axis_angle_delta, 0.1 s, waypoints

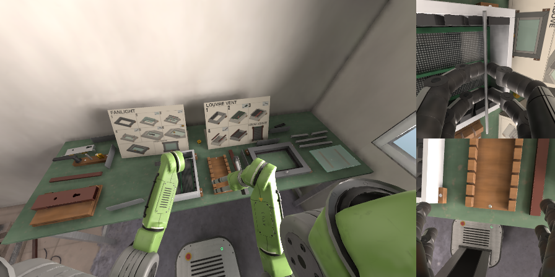R 346 -158 138, 33 16 -93, 11 -99 -13, 126, tips 18 -74 147, 18 74 147, -18 74 147, -18 -74 147. L 534 77 98, 57 4 -82, 82 -5 56, 0, tips 19 7 146, 18 -8 146, -18 -6 147, -18 9 146. Base. Camera 108 -14 746, 64 -12 -76, -18 -98 0

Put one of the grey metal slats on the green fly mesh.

right position: 0.0 0.0 0.0
left position: 0.5 0.0 -0.8; rotation: 0.82 -0.01 0.57 2.7; thumb: 0.0 -1.3 -0.6; index: 0.0 1.9 -0.9; middle: 0.0 1.9 -1.0; ring: 0.0 -1.8 -0.9
base: 0.1 -0.1 0.0
